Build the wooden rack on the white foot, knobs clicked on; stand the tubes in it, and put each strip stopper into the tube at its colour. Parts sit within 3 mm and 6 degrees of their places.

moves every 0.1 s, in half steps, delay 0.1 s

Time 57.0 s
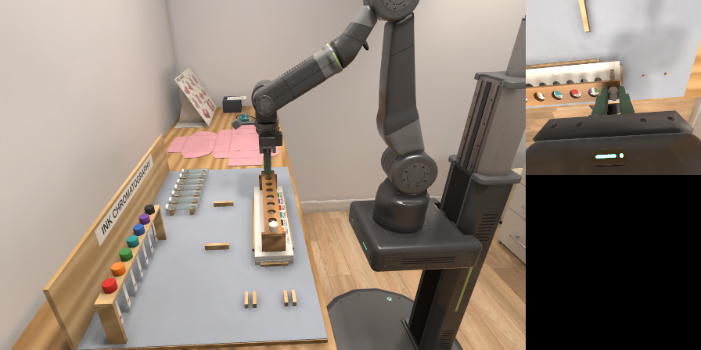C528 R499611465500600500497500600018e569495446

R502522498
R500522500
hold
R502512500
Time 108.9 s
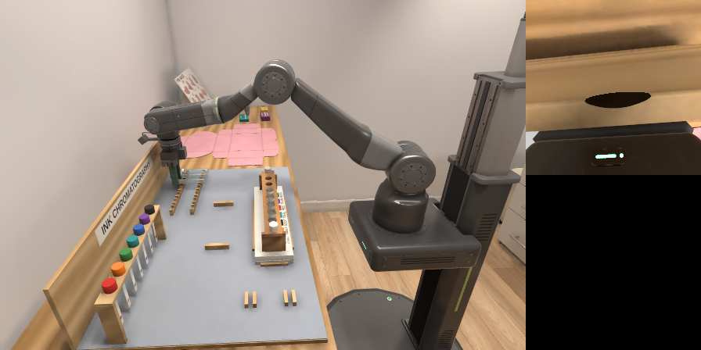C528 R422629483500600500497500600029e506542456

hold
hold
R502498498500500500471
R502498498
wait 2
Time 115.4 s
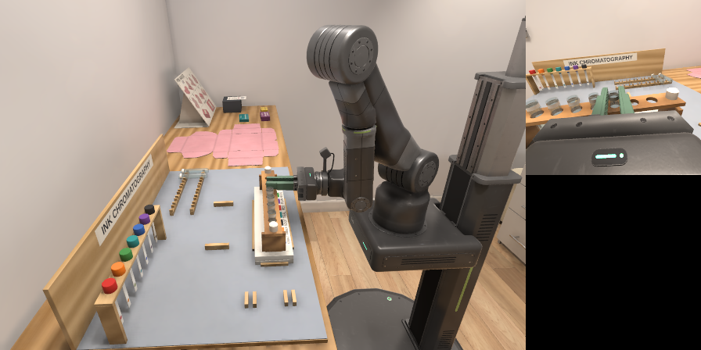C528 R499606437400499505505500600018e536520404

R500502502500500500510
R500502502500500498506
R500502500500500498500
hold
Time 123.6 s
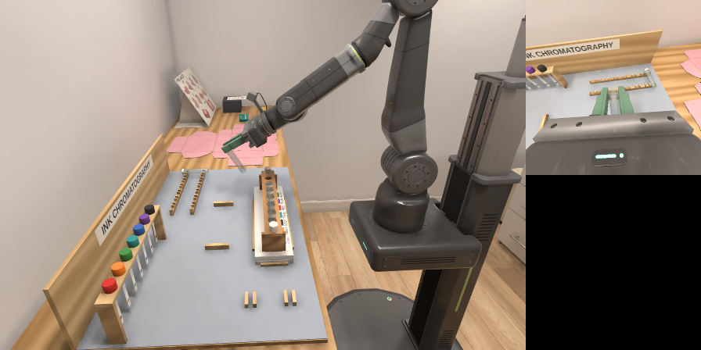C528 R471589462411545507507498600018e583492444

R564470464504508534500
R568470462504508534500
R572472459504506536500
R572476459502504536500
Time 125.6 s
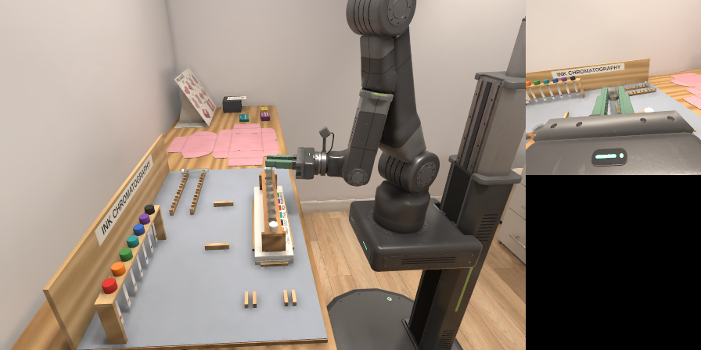C528 R499597446401500514514500599018e549506419

R500544500
R502534502
R502526502
R502514502
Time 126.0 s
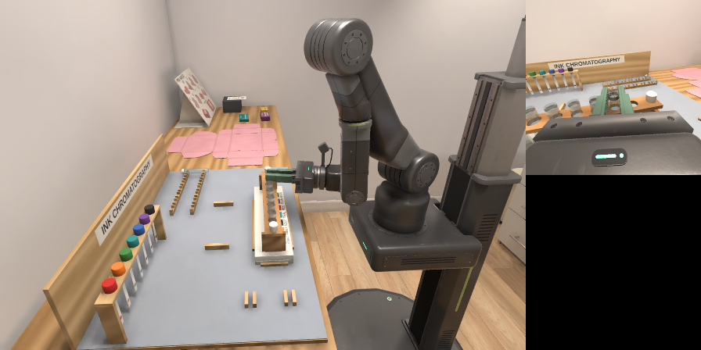C528 R498605446401499514514500599018e533519410

hold
hold
R500500502500500498510
R500500502500500498506
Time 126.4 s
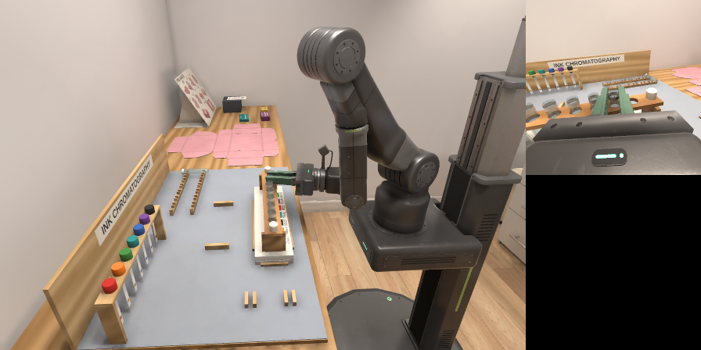C528 R498606446401499514514500599018e532520410

hold
hold
hold
hold
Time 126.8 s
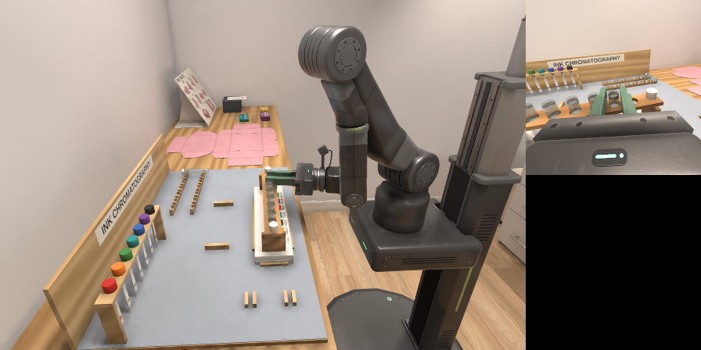C528 R498606446401500514514500599024e532520410

R502496500
R500476500
R496456504500500500505
R484448518500504496500
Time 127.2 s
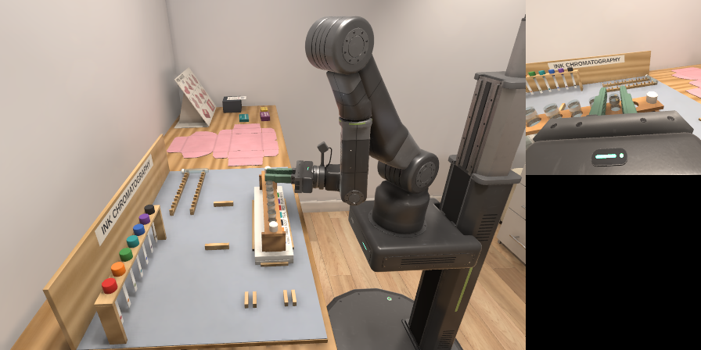C528 R498601446401500514514500599024e541511416

R467448528501506490500
R446458538502504482500
R427474551501504472500
R420486556500500468500
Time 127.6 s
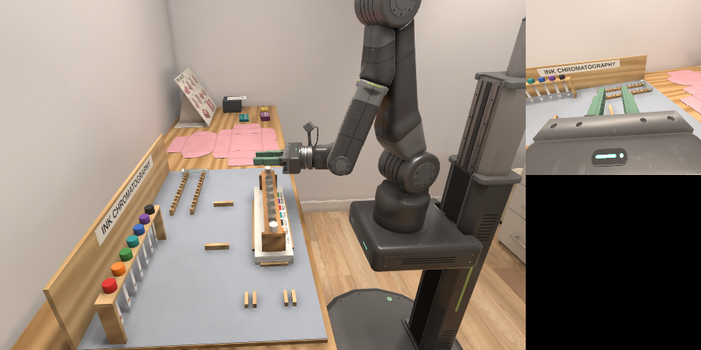C528 R486592455402513518518497598029e569495437

R424492553498496466500
R429500550498494464500
R435506546496494464500
R437510544496494464500
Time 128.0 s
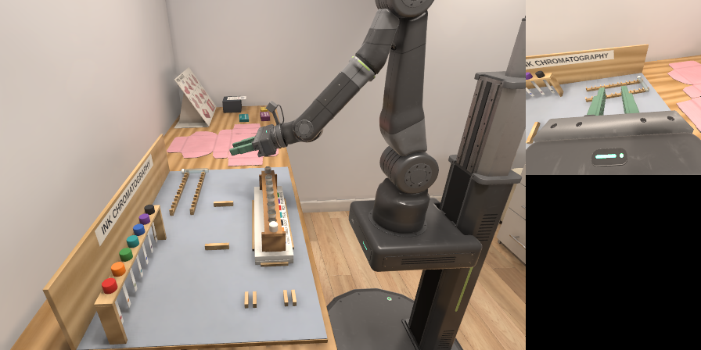C528 R470592466408538514512494599029e576493444

R438512541496492464500
R440514541494492462500
R444518541494492462500
R448520538494494462500
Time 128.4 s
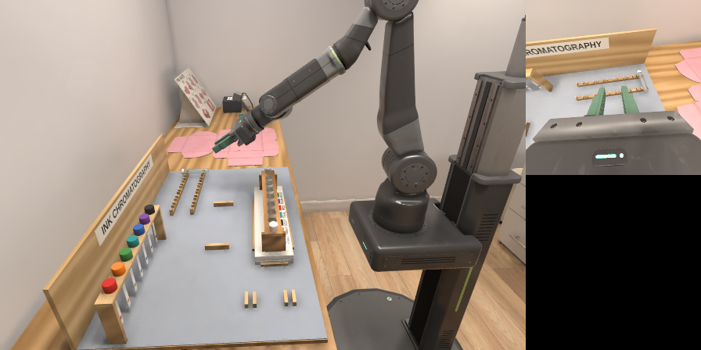C528 R456594475422562506505496600029e567496448

R450522538494494462500
R452522538494494462500
R454524536494496462500
R456524535496496462500
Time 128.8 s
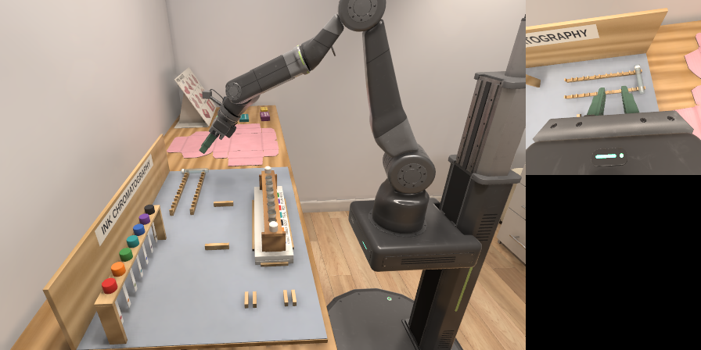C528 R445599484443582500500501600029e551502454

R456526535498496462500
R456526535500498462500
R456528535500498462500
R454530538500498464500
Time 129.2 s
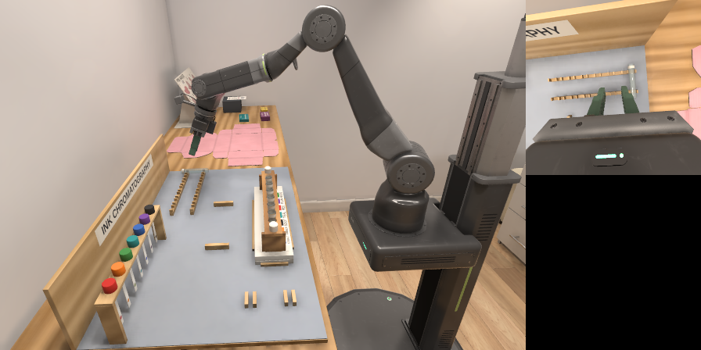C528 R434606492469595497498502600029e531515460

R452534540502498464500
R454540538504498465500
R458550535507498471500
R471550526506500481500
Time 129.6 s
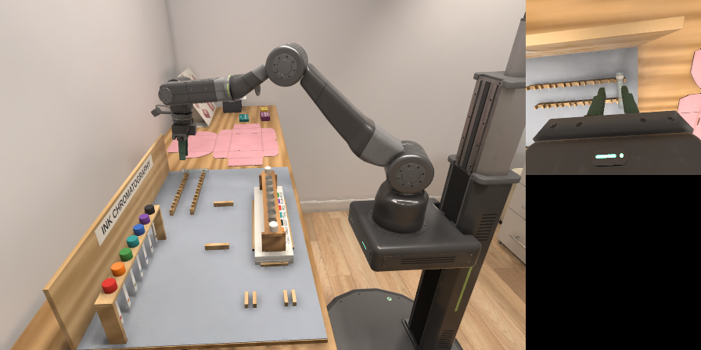C528 R424615501495600499497501600029e510538465

R485544514503500492500
R496526504
R500510500500500500500
hold
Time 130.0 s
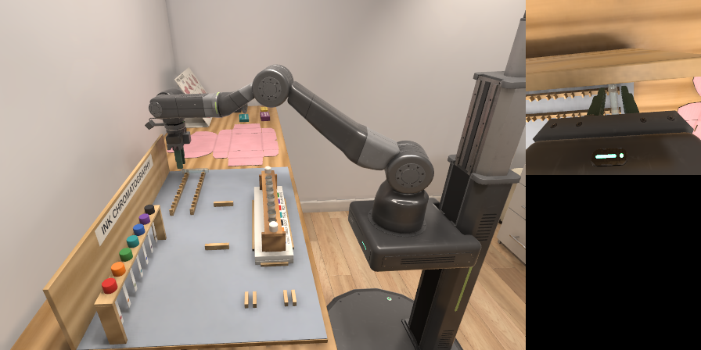C528 R422622503500600500497500600029e506546466

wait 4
R502498496
hold
hold
hold
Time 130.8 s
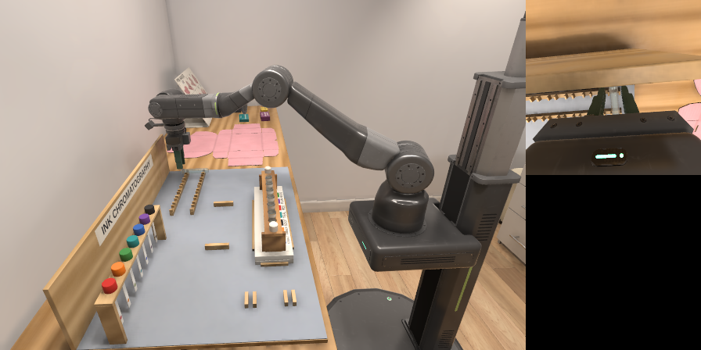C528 R422622503500600500497500600029e505546466

R502514498
R500530496
R500534496
R502526498
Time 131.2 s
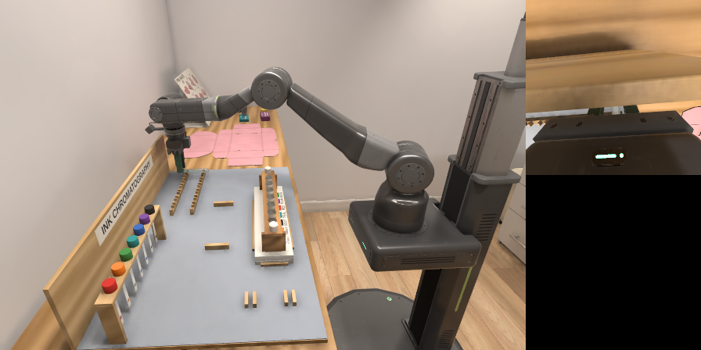C528 R421628502500600500497500600029e504548466

R504512498
hold
hold
R502498500500500500471
hold
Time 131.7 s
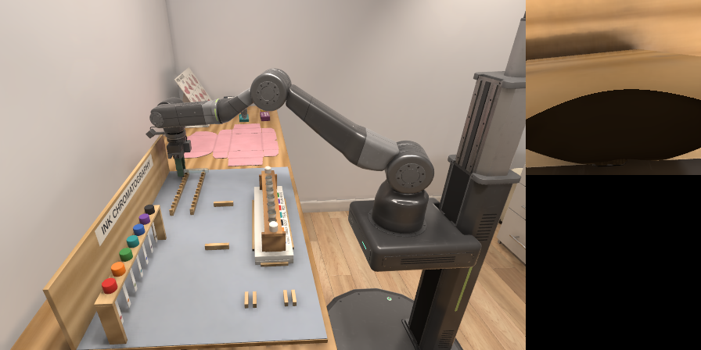C528 R421630502500600500497500600029e504548466

hold
R502498498
hold
hold
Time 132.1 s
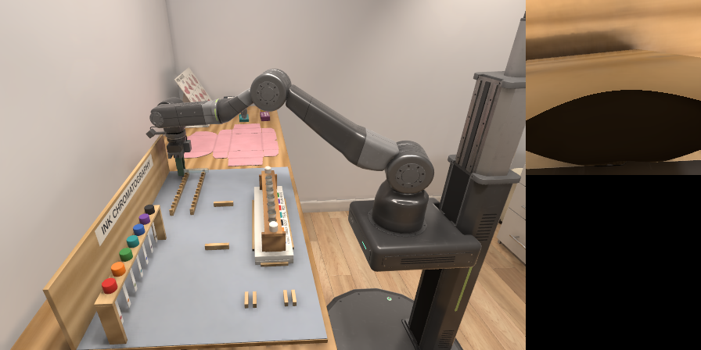C528 R421630503500600500497500600018e504548466

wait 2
R504476496
R507452493498500502500
R524430483495502513500
R541428473494502521500
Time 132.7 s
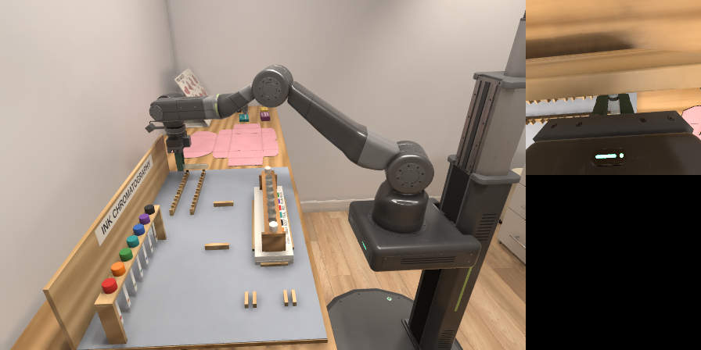C528 R423621501496600499497501600018e509540465

R550432466493502527500
R554448462493502529500
R556456461496502533500
R556458461496502537500
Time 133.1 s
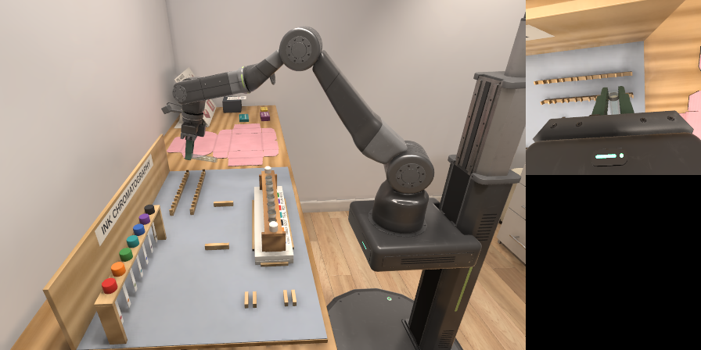C528 R435609493473596495498505600018e529517461

R556458461498504536500
R556460463500504536500
R554462464502504536500
R554462466504504536500
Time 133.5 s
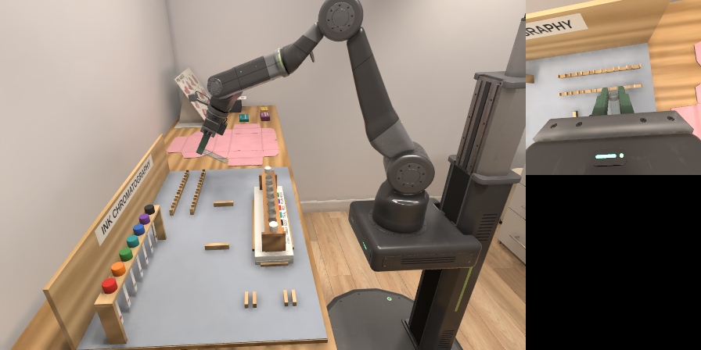C528 R447600485446584496500504600018e551502455

R554462466506504536500
R557462467506506536500
R557462467506508536500
R557464467506508536500
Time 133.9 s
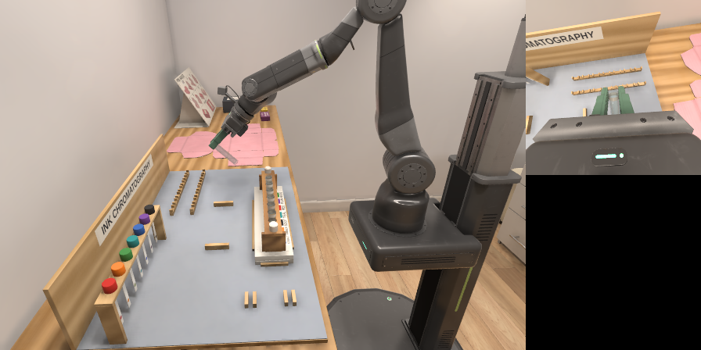C528 R459592478425567503504500600018e570495449

R559464467508510535500
R560464465508510535500
R560466463506510536500
R562466465506510536500
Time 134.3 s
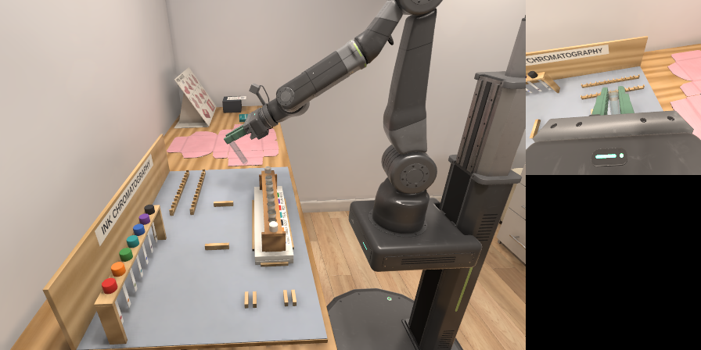C528 R472585470411543512512497599018e587492445

R566466462506510536500
R570466462504510536500
R570474462504508536500
R568484462504506534500
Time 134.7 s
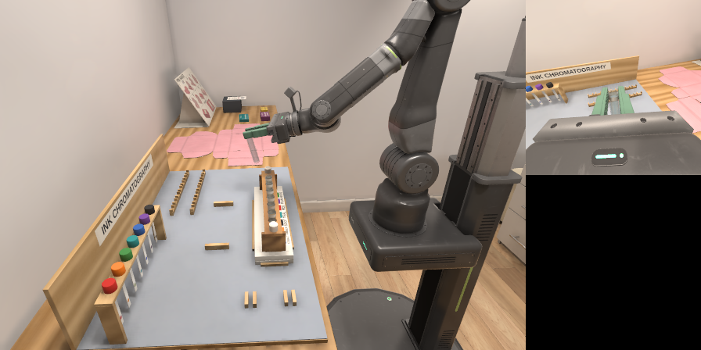C528 R488578461404517521520497598018e598491445

R556506465501504530500
R543526473501502522500
R522536483502500514500
R509538493
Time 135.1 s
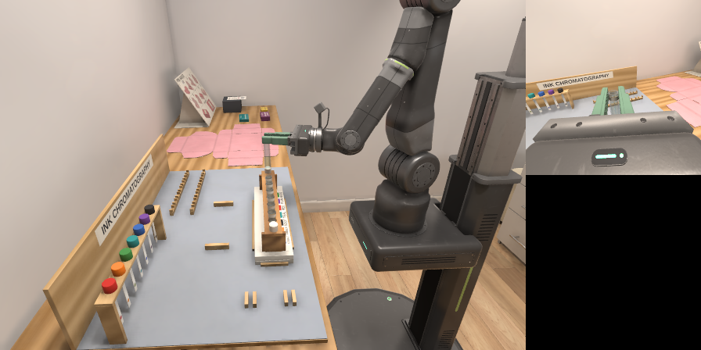C528 R498582456403501523523500597018e583492439

R502524498
hold
R502500500
hold
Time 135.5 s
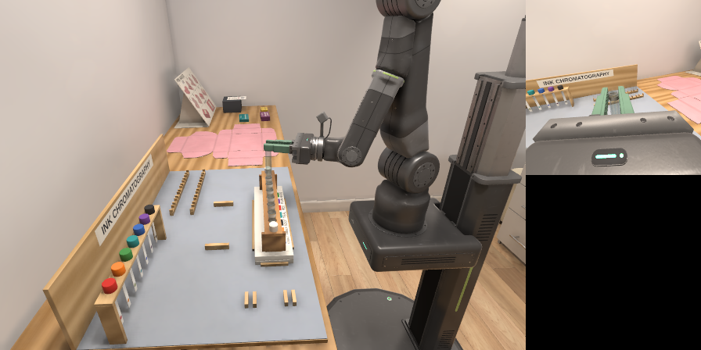C528 R498585455403500523523500597018e576494436

R500502500
R498508500498500502500
R498516500
R498524500
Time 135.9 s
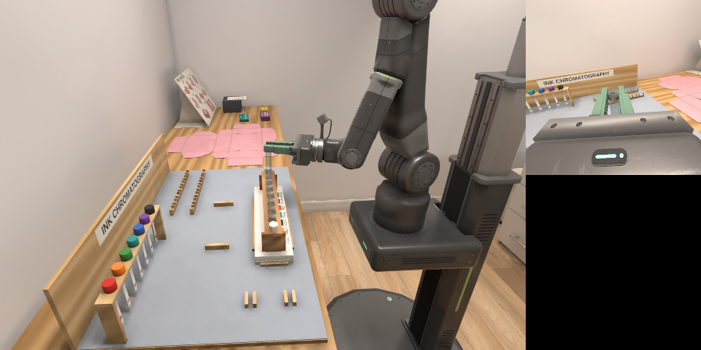C528 R498587455403499523523501597018e570495434

R500530500
R500544500
R500558500
R500556500
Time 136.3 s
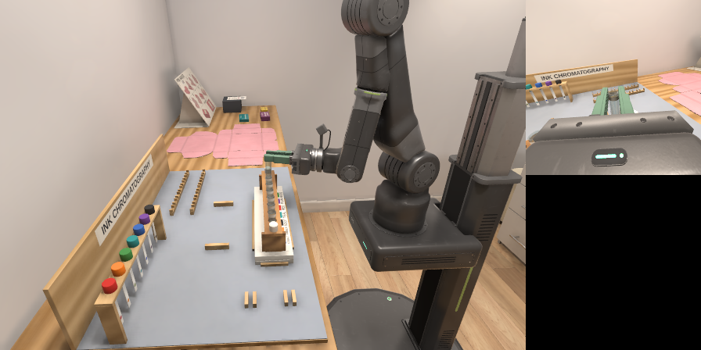C528 R498597455403499523523501597018e548505424

R500546502
R502534502
R502524502
R502512500
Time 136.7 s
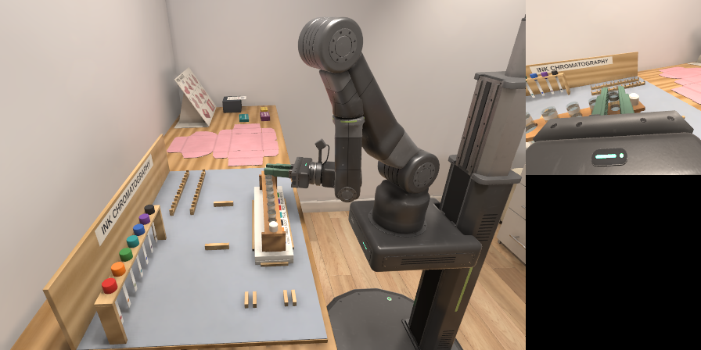C528 R498605455403499523523501597018e531519418

R502504500
hold
hold
R502500502500500498510
R502500502500500500506
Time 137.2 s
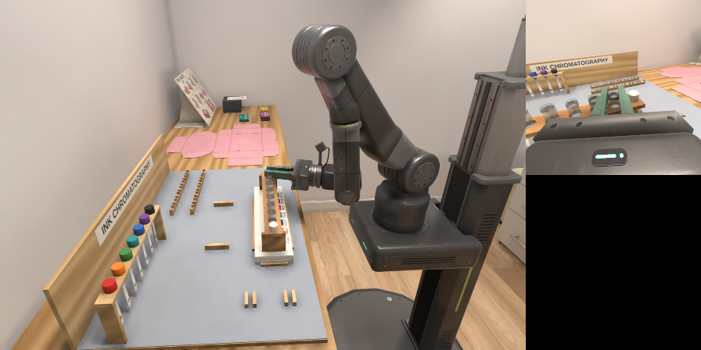C528 R498606455403499523523500597018e530519417

hold
hold
R500488500
R500468500
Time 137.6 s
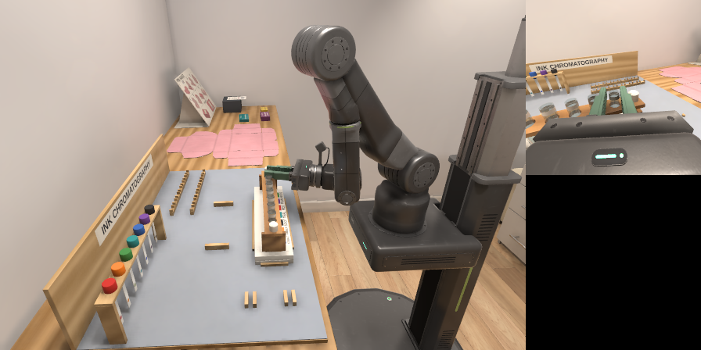C528 R498606455403499523523500597024e531518418

R495456491498496496506
R485454476499490492500
R471460455499482488500
R459474438498476482500
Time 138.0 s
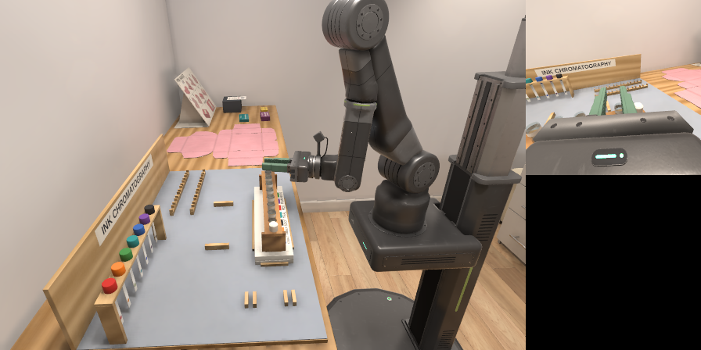C528 R495597451402503518518500598025e557501428

R452488429496472480500
R449496423495472478500
R449500423493472477500
R451500425491472475500
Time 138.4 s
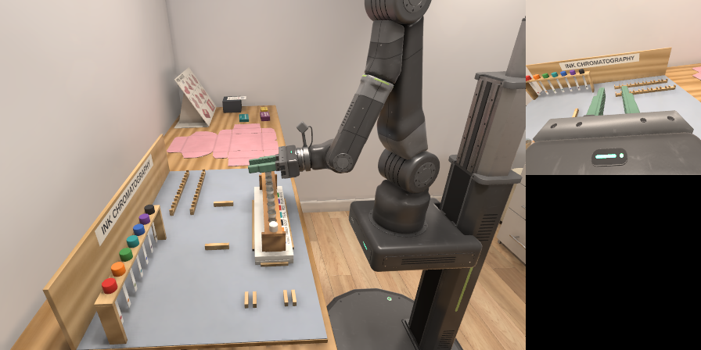C528 R484594435402518497498502600030e572495434

R451500427491476473500
R454500429493478473500
R454500429493480471500
R454500429492482469500
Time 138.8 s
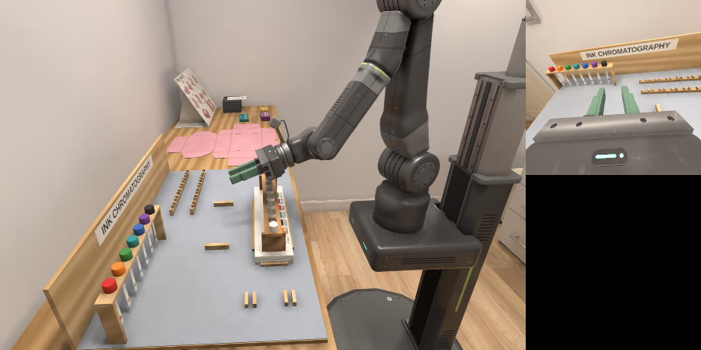C528 R473594419409536478481511598030e576494436

R454502429492486467500
R456502431494488466500
R460500434496490468500
R468500445499496472500
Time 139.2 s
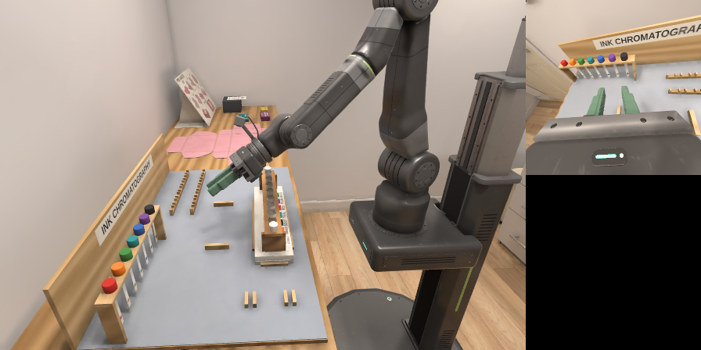C528 R462594404423556468475521595030e571495433

R473498455501498476500
R470498453503500477500
R463498442507502473500
R456500435510504469500
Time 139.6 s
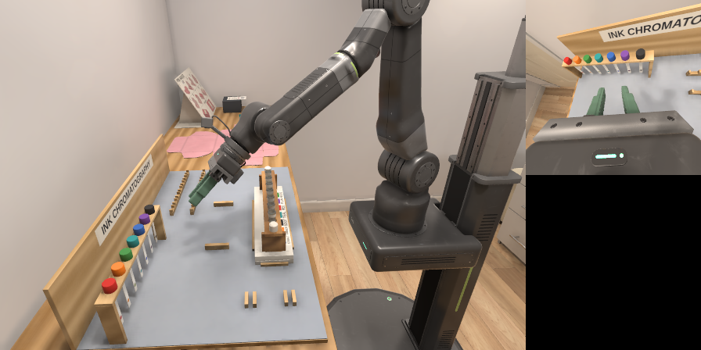C528 R455594392436570468479524595030e563498428

R452498433512506468500
R452496433517508472500
R452496435521510475500
R450500437524510479500
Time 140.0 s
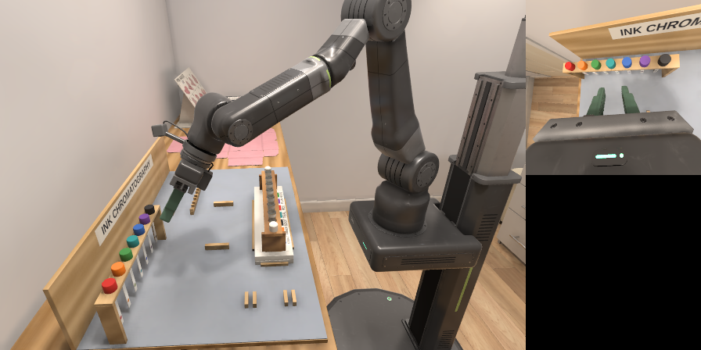C528 R444594377453586481489516598030e549507415

R451510443524510485500
R457518457521508492500
R469524477512504497500
R483524492
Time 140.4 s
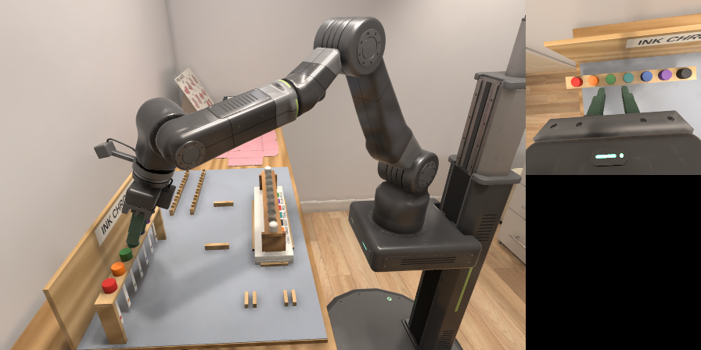C528 R433597366462592499497500600030e536520403

R494512501500500500500
hold
hold
hold
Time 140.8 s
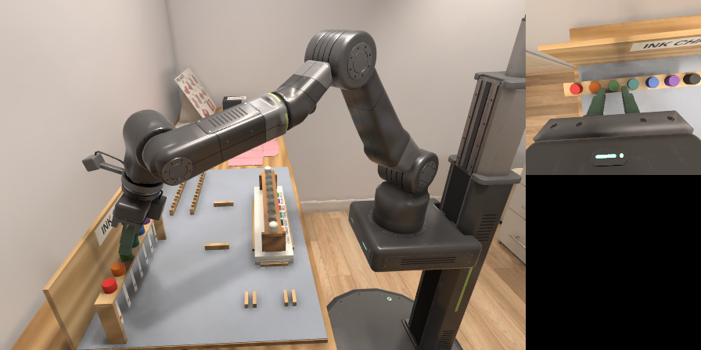C528 R432600365462593499497499600030e535522402

hold
hold
R503496506
hold
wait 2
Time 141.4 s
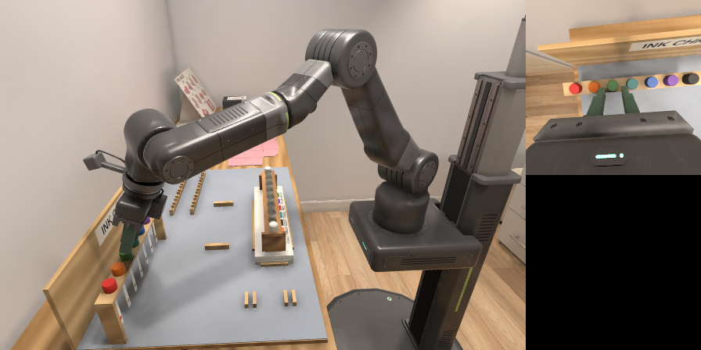C528 R432599366462593499497500600030e535521403

R496512502
R491526505
R488528503
R492522503
R496510502
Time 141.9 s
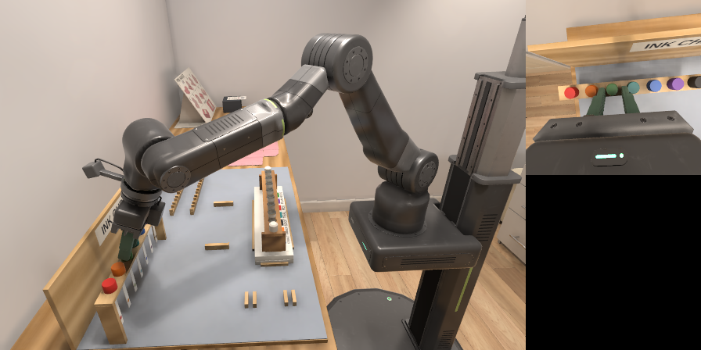C528 R429605366462593499497499600030e533524402

hold
hold
R502498502500500500470
hold
hold
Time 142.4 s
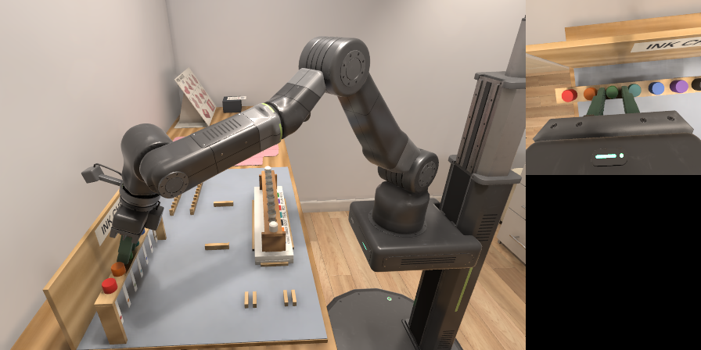C528 R429606366462593499497499600030e532524401

hold
hold
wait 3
R502476504
R502452504
